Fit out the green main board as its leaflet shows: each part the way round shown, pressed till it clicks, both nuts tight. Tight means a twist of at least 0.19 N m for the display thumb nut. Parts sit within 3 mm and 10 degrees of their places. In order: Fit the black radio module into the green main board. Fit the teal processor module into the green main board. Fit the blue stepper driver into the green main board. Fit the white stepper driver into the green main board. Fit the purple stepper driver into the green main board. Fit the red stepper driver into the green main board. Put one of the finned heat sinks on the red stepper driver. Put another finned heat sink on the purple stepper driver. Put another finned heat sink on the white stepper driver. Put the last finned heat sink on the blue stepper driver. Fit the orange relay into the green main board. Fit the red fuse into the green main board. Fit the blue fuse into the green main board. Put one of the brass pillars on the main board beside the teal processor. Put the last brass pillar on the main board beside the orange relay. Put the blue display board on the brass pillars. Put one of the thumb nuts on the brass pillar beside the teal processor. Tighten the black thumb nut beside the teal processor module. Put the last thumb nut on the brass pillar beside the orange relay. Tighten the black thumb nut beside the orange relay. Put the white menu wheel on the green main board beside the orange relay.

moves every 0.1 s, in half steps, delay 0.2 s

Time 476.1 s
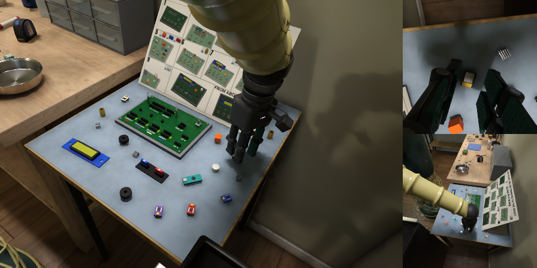C544 R534610355499600499418499443030e478485273

R499504502
R499510502
R500520500
R498526499503500499500
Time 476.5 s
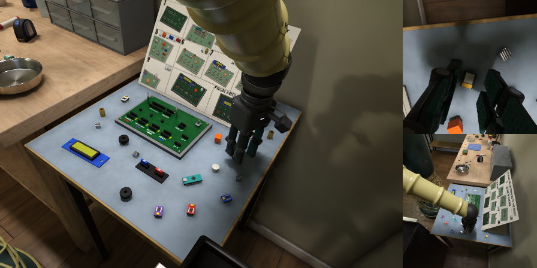C544 R534611355500600500418500442030e478485273

R498522499
R500512500500500500500
R499504502
hold
